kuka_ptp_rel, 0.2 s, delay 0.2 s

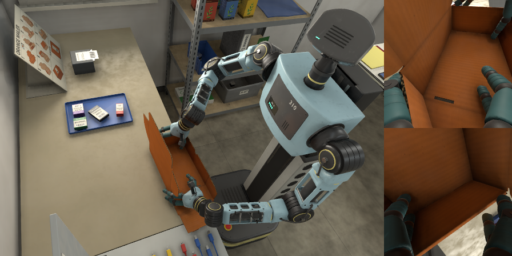R joints 29 41 -58 112 23 -88 71, 452 -187 801, 38 -15 -91, 89 -21 40, 112, tips 19 -66 131, 19 80 124, -19 67 131, -19 -65 132. L joints 1 10 -13 89 66 -59 16, 468 37 781, 33 -81 -49, -93 -37 -2, 104, tips 19 60 131, 19 -60 131, -19 -60 131, -19 58 131. Torso joints 707. Base. Camera 677 474 1794, -28 -56 -78, -95 29 13

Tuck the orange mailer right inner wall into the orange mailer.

R: PTP_REL {A1 1.27, A2 -0.87, A3 0.39, A4 0.81, A5 -0.22, A6 -2.51, A7 0.43}
R: GRIP(72.7)
R: SET_index({index_x 0.0, index_y -4.9, index_z -1.1})
L: PTP_REL {A1 -0.23, A2 0.07, A3 0.04, A4 0.33, A5 0.00, A6 0.01, A7 0.02}
L: GRIP(102.2)
